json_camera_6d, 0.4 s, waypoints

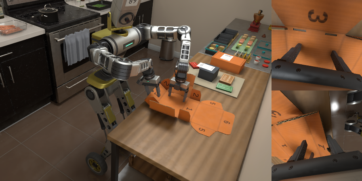R 109 22 1388, 23 83 51, -83 -11 55, 61. L 260 41 1445, -7 83 55, 84 35 -42, 90. Base. Camera 1684, 7 -83 -56
{"right": {"position": [0.109, 0.022, 1.388], "rotation": [-0.514, 0.551, -0.658, -0.825, -0.108, 0.554], "gripper": 0.061}, "left": {"position": [0.260, 0.041, 1.445], "rotation": [0.540, -0.433, 0.721, 0.839, 0.348, -0.419], "gripper": 0.090}, "base": [0.000, 0.000, 0.000]}

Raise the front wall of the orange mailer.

{"right": {"position": [0.130, 0.031, 1.380], "rotation": [-0.547, 0.551, -0.631, -0.836, -0.326, 0.440], "gripper": 0.024}, "left": {"position": [0.256, 0.048, 1.452], "rotation": [0.541, -0.433, 0.721, 0.838, 0.349, -0.419], "gripper": 0.091}, "base": [0.000, 0.000, 0.000]}
